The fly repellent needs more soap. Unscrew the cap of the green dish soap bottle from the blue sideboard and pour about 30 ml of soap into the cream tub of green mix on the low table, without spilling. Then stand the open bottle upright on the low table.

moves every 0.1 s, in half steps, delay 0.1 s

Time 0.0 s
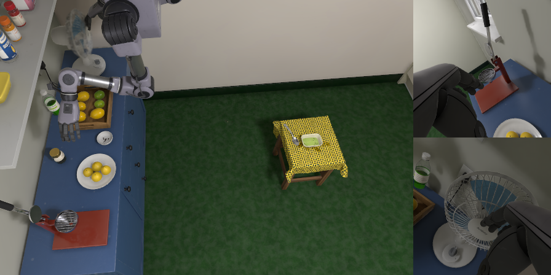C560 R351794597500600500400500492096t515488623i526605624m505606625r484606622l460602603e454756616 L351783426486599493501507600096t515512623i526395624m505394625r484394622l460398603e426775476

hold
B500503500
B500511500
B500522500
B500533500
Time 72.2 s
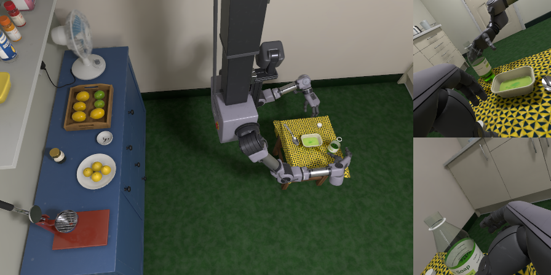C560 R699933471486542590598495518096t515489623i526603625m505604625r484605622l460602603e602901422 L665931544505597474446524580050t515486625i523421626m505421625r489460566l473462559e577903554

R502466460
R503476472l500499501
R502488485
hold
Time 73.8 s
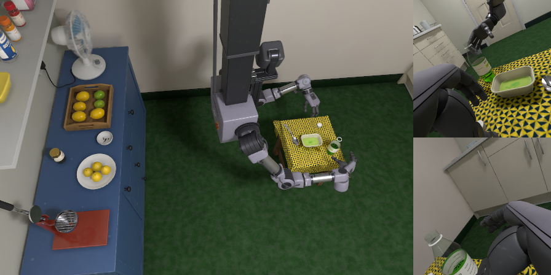C560 R700925461486541590598495518096t515489624i526604625m505604625r484605622l460601604e602899414 L665931544505597474446524581050t515486625i523421626m505421625r489460566l473462559e577903554

hold
hold
hold
hold
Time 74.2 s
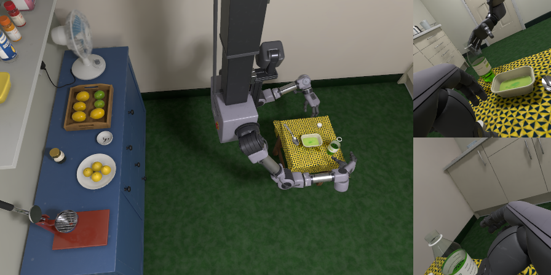C560 R700925461486541590598495518096t515489624i526604625m505604625r484605622l460601604e602899414 L665931545505597474446524581050t515486625i523421626m505421625r489460566l473462559e577903554

hold
hold
hold
hold
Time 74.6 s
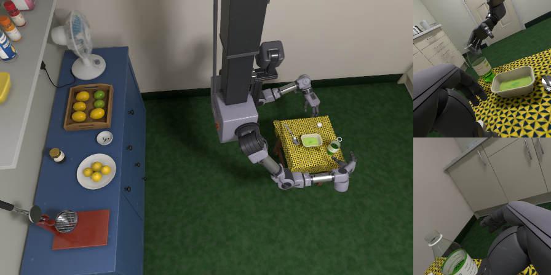C560 R700925461486541590598495518096t515489624i526604625m505604625r484605622l460601604e602899414 L665931545505597474446524581050t515486625i523421626m505421625r489460566l473462559e577903554

hold
hold
hold
hold
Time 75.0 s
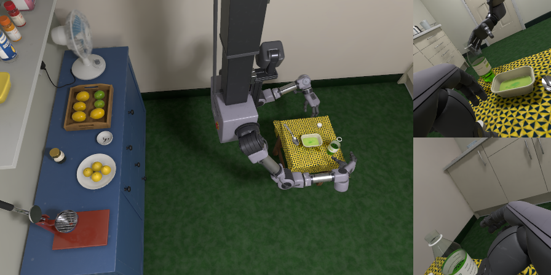C560 R700925461486541590598495518096t515489624i526604625m505604625r484605622l460601604e602899414 L665931545505597474446524581050t515486625i523421626m505421625r489460566l473462559e577903554

hold
hold
hold
hold
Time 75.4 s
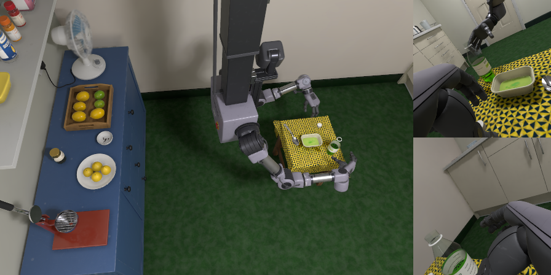C560 R700925461486541590598495518096t515489624i526604625m505604625r484605622l460601604e602899414 L665931545505597474446524581050t515486625i523421626m505421625r489460566l473462559e577903554

hold
hold
hold
hold
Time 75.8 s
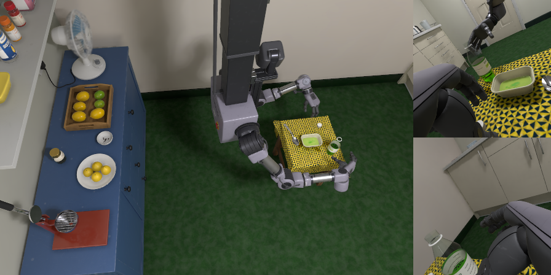C560 R700925461486541590598495518096t515489624i526604625m505604625r484605622l460601604e602899414 L665931545505597474446524581050t515486625i523421626m505421625r489460566l473462559e577903554

hold
hold
hold
hold
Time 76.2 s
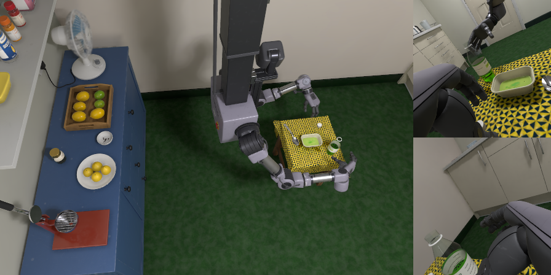C560 R700925461486541590598495518096t515489624i526604625m505604625r484605622l460601604e602899414 L665931545505597474446524581050t515486625i523421626m505421625r489460566l473462559e577903554

hold
hold
hold
hold
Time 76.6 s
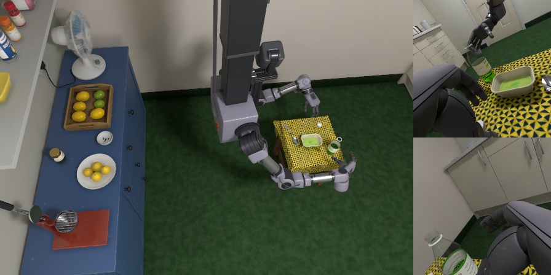C560 R700925461486541590598495518096t515489624i526604625m505604625r484605622l460601604e602899414 L665931545505597474446524581050t515486625i523421626m505421625r489460566l473462559e577903554

hold
hold
hold
hold
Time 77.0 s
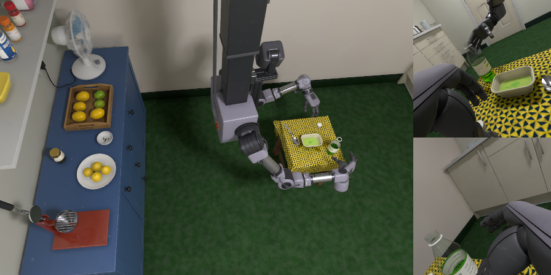C560 R700925461486541590598495518096t515489624i526604625m505604625r484605622l460601604e602899414 L665931545505597474446524581050t515486625i523421626m505421625r489460566l473462559e577903554

hold
hold
hold
hold
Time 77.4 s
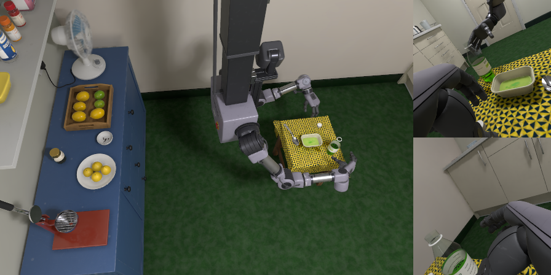C560 R700925461486541590598495518096t515489624i526604625m505604625r484605622l460601604e602899414 L665931545505597474446524581050t515486625i523421626m505421625r489460566l473462559e577903554

hold
hold
hold
hold
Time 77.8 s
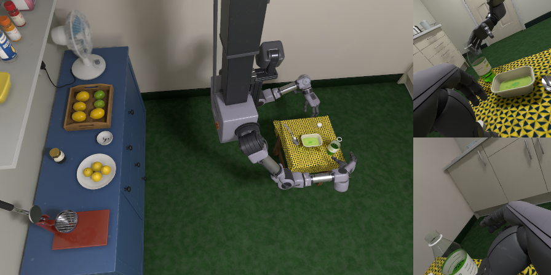C560 R700925461486541590598495518096t515489624i526604625m505604625r484605622l460601604e602899414 L665931545505597474446524581050t515486625i523421626m505421625r489460566l473462559e577903554

hold
hold
hold
hold
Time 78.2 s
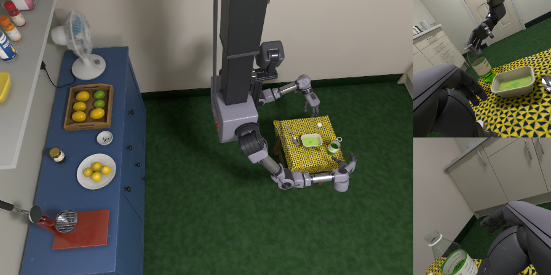C560 R700925461486541590598495518096t515489624i526604625m505604625r484605622l460601604e602899414 L665931545505597474446524581050t515486625i523421626m505421625r489460566l473462559e577903554

hold
hold
hold
hold
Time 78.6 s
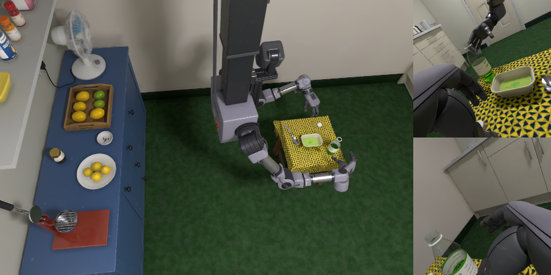C560 R700925461486541590598495518096t515489624i526604625m505604625r484605622l460601604e602899414 L665931545505597474446524581050t515486625i523421626m505421625r489460566l473462559e577903554

done
